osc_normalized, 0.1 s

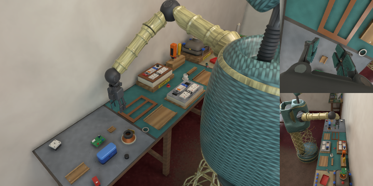R 709 -130 101, -1 -2 -100, -99 13 0, 53. Camera 124 647 933, 38 -70 -61, -89 -44 -6

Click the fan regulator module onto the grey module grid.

[0.082, 0.129, 0.002, -0.005, -0.010, 0.023, 0.06]
